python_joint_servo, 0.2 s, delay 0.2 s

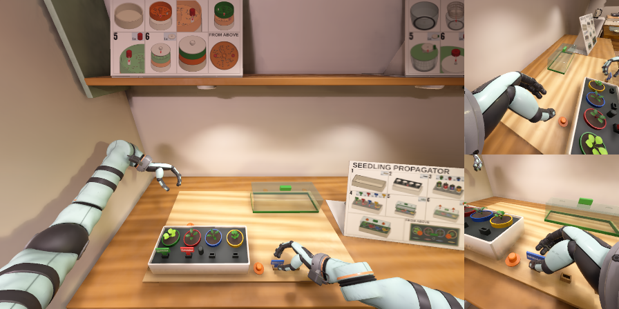R joints 22 70 -50 132 32 -40 108, 373 -148 64, 1 66 -75, 100 -2 0, 22, tips 13 22 105, 18 57 106, 4 57 105. L joints 59 37 -9 54 126 -119 30, 566 225 200, -48 -45 -76, -76 64 11, 32, tips 12 -17 104, 18 -61 105, 4 -62 105. Torso joints 303. Base. Camera 122 0 597, 86 0 -50, 0 -100 0
right.servo_j([0.386, 1.218, -0.875, 2.304, 0.555, -0.704, 1.892])
right.gripper.move(0.022)
right.move_thumb(0.013, 0.022, 0.105)
right.move_index(0.018, 0.057, 0.106)
right.move_middle(0.004, 0.057, 0.105)
left.servo_j([1.034, 0.645, -0.156, 0.944, 2.202, -2.083, 0.526])
left.gripper.move(0.032)
left.move_thumb(0.012, -0.017, 0.104)
left.move_index(0.018, -0.061, 0.105)
left.move_middle(0.004, -0.062, 0.105)
torso.move(0.303)
base.move(0.000, 0.000, 0.000)

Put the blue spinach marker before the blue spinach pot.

right.servo_j([0.381, 1.195, -0.879, 2.294, 0.541, -0.714, 1.892])
right.gripper.move(0.015)
right.move_thumb(0.013, 0.029, 0.105)
right.move_index(0.018, 0.051, 0.106)
right.move_middle(0.003, 0.052, 0.105)
left.servo_j([1.034, 0.645, -0.156, 0.943, 2.202, -2.083, 0.526])
